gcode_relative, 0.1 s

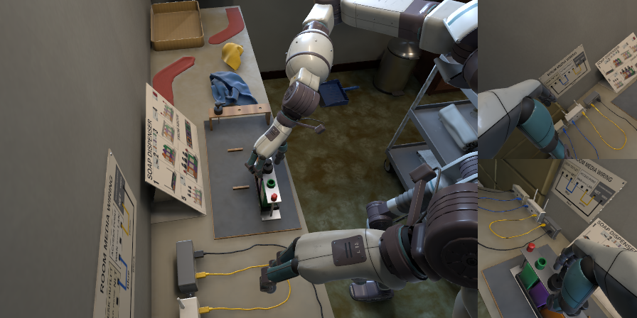R 601 -54 157, 0 0 -100, 83 55 0, 58, tips 21 19 153, 34 96 154, 9 97 154. L 566 414 513, 0 0 -100, -100 0 0, 119, tips 21 13 152, 30 -130 154, 6 -130 154. Base. Camera 686 579 1054, 1 -59 -81, -100 -2 0

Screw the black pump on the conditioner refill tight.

T1 G91 G1 X0.0 Y0.0 Z0.0 A0.0 B0.0 C0.0 S50.2
T1 M100 (thumb) 0.0 1.5 0.0
T1 M100 (index) 0.0 -1.4 0.0
T1 M100 (middle) 0.0 -1.8 0.0
